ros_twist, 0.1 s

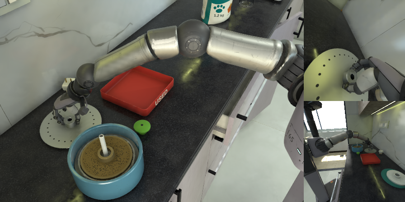R 706 -243 855, 0 -1 -100, 98 -19 0, 34, tips 14 13 104, 21 59 105, 5 61 105, -9 36 47. Base. Camera 467 378 1492, -3 -73 -68, -100 7 -3

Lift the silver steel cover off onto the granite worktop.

twist: {linear: {x: 0.001, y: 0.000, z: 0.046}, angular: {x: 0.00, y: 0.00, z: 0.00}}
gripper: {position: 0.050}
thumb: {thumb_x: 0.000, thumb_y: -0.051, thumb_z: 0.000}
index: {index_x: -0.001, index_y: 0.066, index_z: 0.000}
middle: {middle_x: 0.000, middle_y: 0.061, middle_z: 0.000}
ring: {ring_x: 0.000, ring_y: -0.011, ring_z: 0.033}
cmd_vel: {linear: {x: 0.000, y: 0.000}, angular: {z: 0.00}}
